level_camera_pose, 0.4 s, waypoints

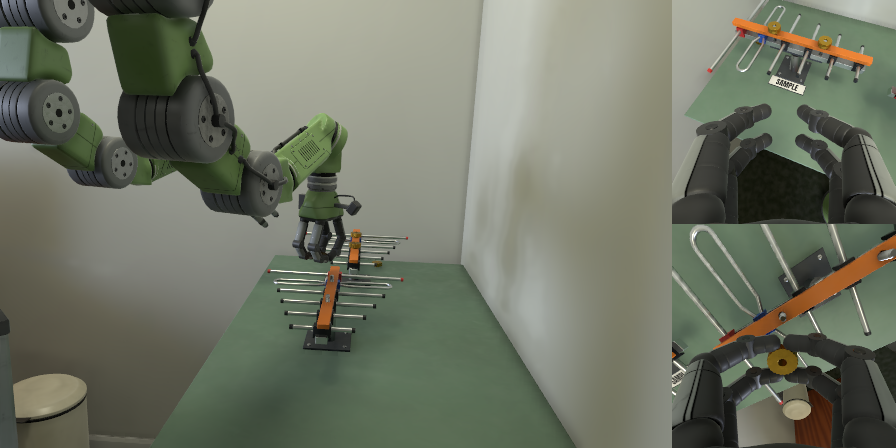R -23 303 1074, 0 100 0, -55 0 -84, 2, tips 19 -10 130, 18 8 130, -18 7 130, -18 -9 130. L -166 269 1357, 68 71 20, 29 -1 -96, 26, tips 18 21 147, 18 -21 147, -18 -21 147, -18 21 146. Base. Camera 444, 1 20 98, 100 -4 0
R494576518500600500445500416002t500500500i500500500m500500500r500500500 L459567589568571520529499404026t500500500i500500500m500500500r500500500 B500500500

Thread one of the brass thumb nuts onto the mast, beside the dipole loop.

R495576518500600500445500416000t500504498i500493496m500494497r500507497 L459567589568571520529500404026
